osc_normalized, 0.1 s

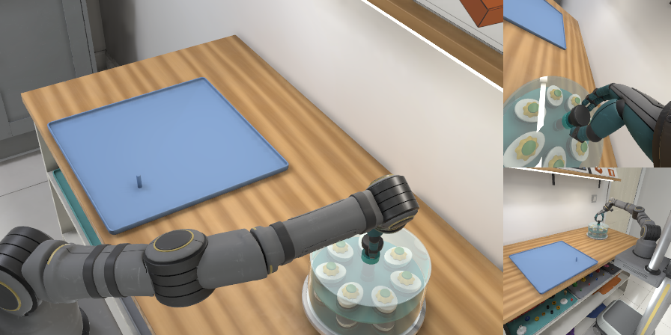R 610 -154 167, 0 -1 -100, 68 74 -1, 42, tips 13 12 104, 21 67 105, 5 67 105. Base. Camera 12 -769 1021, 38 67 -64, 87 -50 0

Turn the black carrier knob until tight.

[0.003, 0.000, 0.002, 0.000, 0.000, 0.000, -0.06, 0.000, 0.000, 0.000, 0.000, 0.000, 0.000, 0.000, 0.000, 0.000, 0.000, 0.000, 0.000]
